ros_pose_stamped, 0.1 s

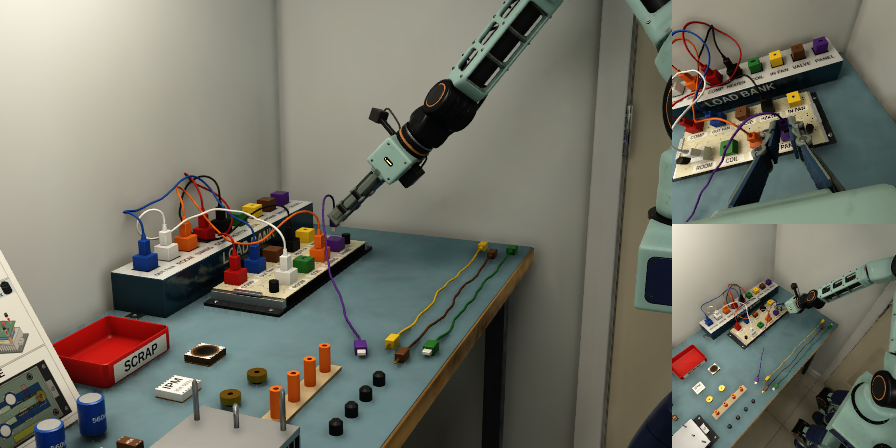R 634 -174 96, 71 0 -71, 0 -100 0, 16. Base. Camera 20 1166 479, 41 -87 -27, -91 -42 -1
pose: {position: {x: 0.6338, y: -0.1744, z: 0.0957}, orientation: {x: 0.924, y: 0.001, z: 0.382, w: 0.002}}
gripper: {position: 0.0158}
base: {forward: 0.0000, left: 0.0000, turn_left: 0.000}

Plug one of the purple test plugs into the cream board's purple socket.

pose: {position: {x: 0.6330, y: -0.1732, z: 0.0907}, orientation: {x: 0.924, y: 0.002, z: 0.381, w: 0.000}}
gripper: {position: 0.0000}
